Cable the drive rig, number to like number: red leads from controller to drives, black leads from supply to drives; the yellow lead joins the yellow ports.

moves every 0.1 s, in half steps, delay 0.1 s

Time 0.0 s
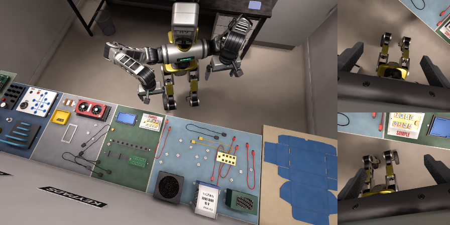C570 R468697345500600500401500486110e419659395 L552665356500600500401500486110e580644413

hold
R500494500 L500494500
R500480500e500482500 L500480500e500482500
R500464500e500464500 L500464500e500464500
R500454500e500456500 L500454500e498456499
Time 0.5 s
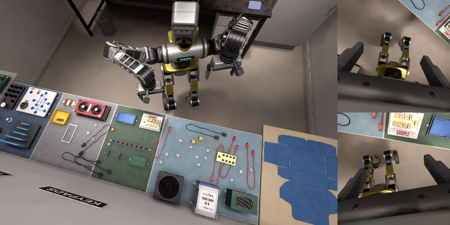C570 R468693345500600500401500486110e419658395 L552662356500600500401500486110e579643413

R500454500e502456501 L500454500e496458499
R500460500e500458500 L500460500e500460500
R500472500e496464499 L500472500e507460504
R500488500 L500488500
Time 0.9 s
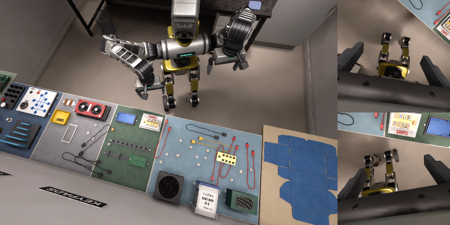C570 R468684345500600500401500486110e419648395 L552652356500600500401500486110e579634413

L500498500
hold
hold
hold
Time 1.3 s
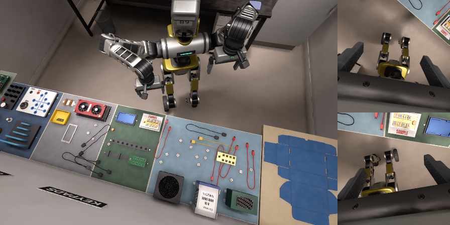C570 R468683345500600500401500486110e419646395 L552651356500600500401500486110e580631413

hold
L499500498499500502500
L493504496499498504500
L486508492498494508500
L479512486499492512500
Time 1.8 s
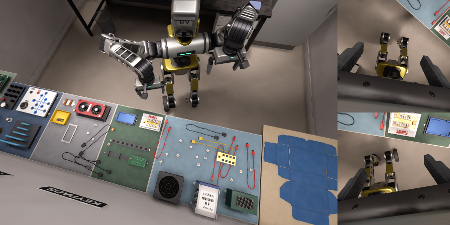C570 R468683345500600500401500486110e419646395 L551652356498600500401498485110e580631413

L474514482497490518500
L466516480498488522500
L459516477498484527500
L451516475499480533500
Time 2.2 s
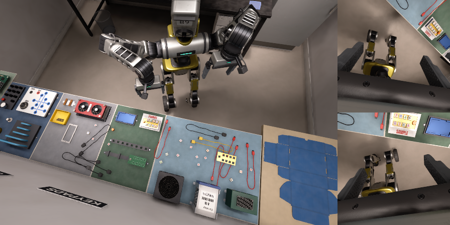C570 R468683345500600500401500486110e419646395 L544655352484599497404483476110e582632412

L443512475501476538500
L438508478507472542500
L434502476511468547500
L431496478516464553500e534520483
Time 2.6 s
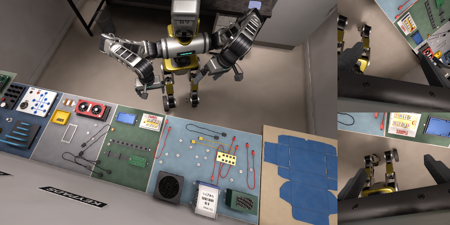C570 R468683345500600500401500486110e419646395 L531658346457590494420458457110e586634409

L431486478521462556500e537522482
L433476478528458560500e536524483
L438466478538456563500e536524485
L447458474545456565500e536526485
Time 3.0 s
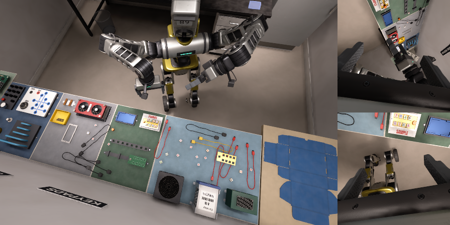C570 R468683345500600500401500486110e419646395 L516654342425565491460443428110e593639406

L458450471553454568500e537528486
L474446467563454570500e539530488
L488444461568456572500e539532488
L505448456574458574500e538534490
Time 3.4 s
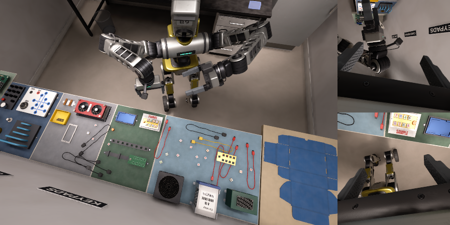C570 R468683345500600500401500486110e419646395 L508643335405526481513475404110e601645402

L521456450580460576500e538536492
L537468444584462577500e538538492
L550482442588464576500e537538494
L561498441590466576500
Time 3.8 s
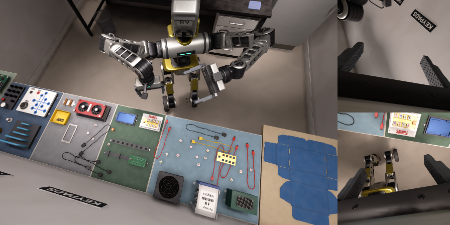C570 R468683345500600500401500486110e419646395 L514635323410492457534548420110e609652401

L569516443588466578500
L575536449588466576500
L580554455586468575500e532536505
L581570465583466572500
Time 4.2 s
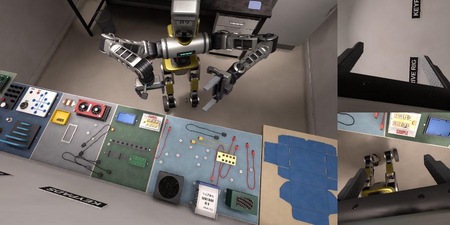C570 R468683345500600500401500486110e419646395 L529640312433486427503598479110e617661400

L580582477580464569500
L576592491576464566500
L572600502571462563500
L568604516569460558500
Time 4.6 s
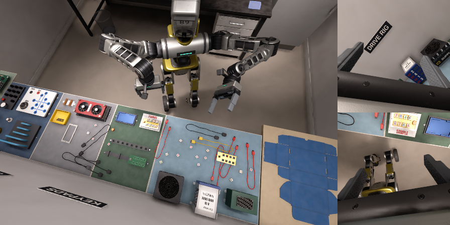C570 R468683345500600500401500486110e419646395 L546659308458508410451582530110e623669402

L565606527564458552500
L562614537564456546500
L559624542563456541500
L554624549563454535500
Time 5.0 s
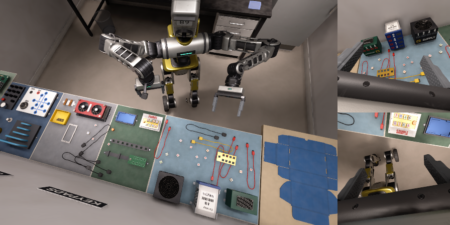C570 R468683345500600500401500486110e419646395 L561683315479541411416538538110e629675405

L550616558558454530500
L542602564551458523500
L537588565546460515500
L534574562540464512500
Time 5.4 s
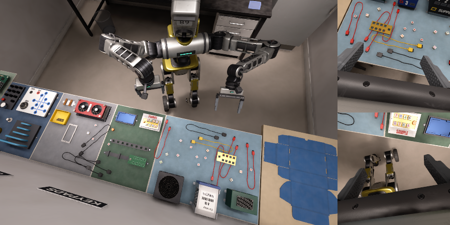C570 R468683345500600500401500486110e419646395 L571708328494572431401507516110e632679408

L529560557533468508500
L525546551527472506500
L519536543524478505500
L513528533518484501500
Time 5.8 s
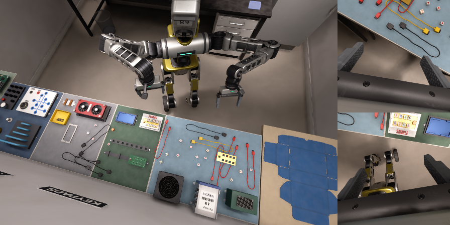C570 R468683345500600500401500486110e419646395 L577720340503586449400500493110e633681409

L510518524513490500500
L505508512506494500500
L503502505
hold
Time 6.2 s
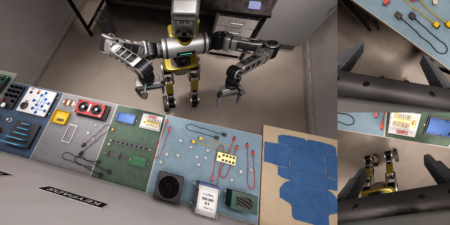C570 R468683345500600500401500486110e419646395 L579723344506590457401500486110e634682410

hold
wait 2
R504502499501502498500
R513506498500506494500
R520510497501510490500
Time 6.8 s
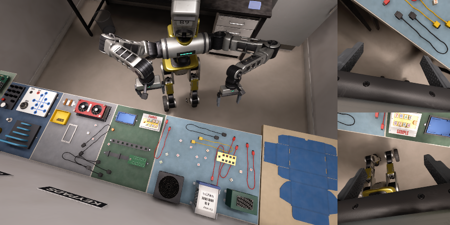C570 R469684345501600500401501487110e419646395 L579723345506590457401500486110e634682410

R526512497503514484500
R535514496504518480500
R543516496505522476500
R551516496506528473500
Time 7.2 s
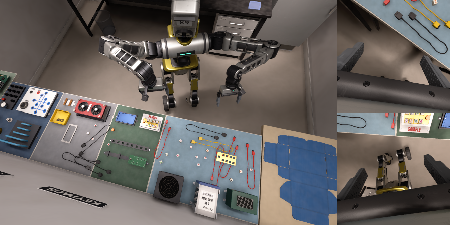C570 R476686344514599501401514499110e418648394 L579723345506590457401500486110e634682410

R556512495511534468500
R562510495515538465500
R566508496519542462500
R568502495526546460500
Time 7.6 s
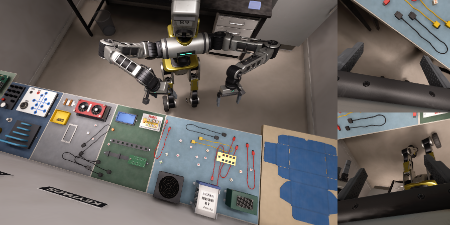C570 R489689343538592503411536527110e416651391 L579723344506590457401500486110e634682410

R569496493531550457500e484530483
R569490491538554455500e482534482
R566482488546556451500e483532487
R561474484554558449500e484532489
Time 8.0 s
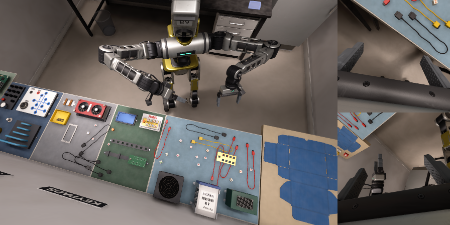C570 R504688342568574504444548568110e414656388 L579723344506590457401500486110e634682410

R556466479563560448500e485532487
R553456474572560446500e489528488
R550448471581558445500e493526488
R542444464590556443500e495524488
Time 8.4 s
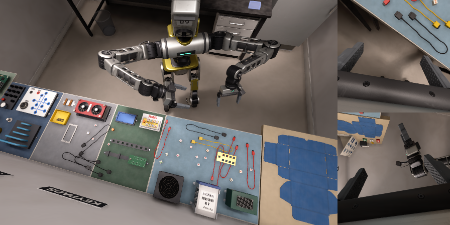C570 R516680337591540496498515599110e411663385 L579723345506590457401500486110e634682410

R529448457597554441500e495522490
R514460446603554441500e495524490
R500474437607552442500e495524490
R487492432609550440500
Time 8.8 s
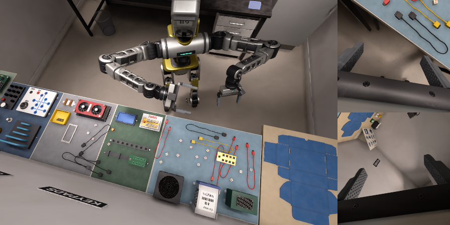C570 R521670326596508473526438574110e410667383 L579723345506590457401500486110e634682410

R475512430609550440500
R465534434609550442500
R457554441606552444500e495522494
R452572450604554445500e495520494
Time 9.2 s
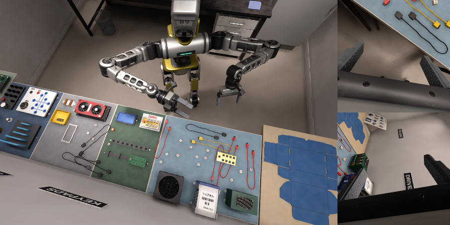C570 R515674311581503442501400495110e409672381 L579723345506590457401500486110e634682410

R449586462599554448500e498520493
R446598478596556451500e497518495
R443604494590558456500
R446598507582558463500 L500500500
